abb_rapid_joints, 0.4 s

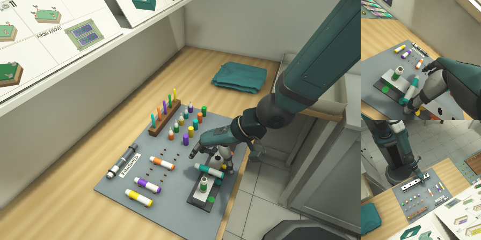R joints -11 36 125 -19 11, 544 119 893, 0 12 -99, 100 5 1, 72, tips 15 -12 123, 15 105 124, 7 43 72. Torso joints 682. Camera 434 451 1383, 38 -62 -68, -87 -49 -4
MoveAbsJ [-11.3,35.5,125.5,-19.1,10.9], vmax, fine, tool0;
g_MoveTo 71.6;
Set_thumb [15.2,-12.4,123.0];
Set_index [15.4,105.4,123.8];
Set_middle [6.6,43.1,72.4];
Set_torso [681.9];

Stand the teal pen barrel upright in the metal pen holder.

MoveAbsJ [-10.9,35.5,124.2,-16.0,15.0], vmax, fine, tool0;
g_MoveTo 54.2;
Set_thumb [15.3,-1.3,125.0];
Set_index [15.4,88.6,125.7];
Set_middle [6.6,43.4,73.0];
